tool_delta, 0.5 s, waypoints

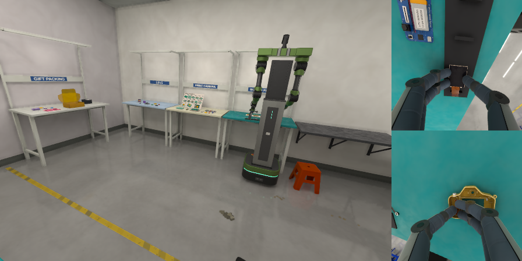R 1209 546 2421, -22 98 3, 97 22 -9, 0, tips 0 -9 144, 12 5 145, -12 8 146. L 855 545 2428, -16 99 4, -27 -1 -96, 21, tips 0 19 146, 12 -19 147, -12 -19 147. Base. Camera 1369, 2 31 95, 100 -5 0

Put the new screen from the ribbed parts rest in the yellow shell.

R500500500500500500506t500497501i500505501m500502500 L500500500500500500481t500493498i500506499m500506499 B500500500
